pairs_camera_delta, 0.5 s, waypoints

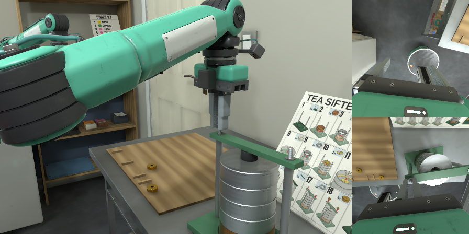R 91 12 620, 3 96 27, 57 20 -79, 14. L -472 -177 1242, 2 96 26, 51 22 -83, 110. Base. Camera 419, -2 -97 -26

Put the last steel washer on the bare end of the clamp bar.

R: position x=+0 y=+11 z=+3 grip=-14 | L: position x=+0 y=+0 z=+1 rotation rx=+0.0 ry=+0.0 rz=-0.1 | base forward=+0 left=+0 turn_left=+0.0
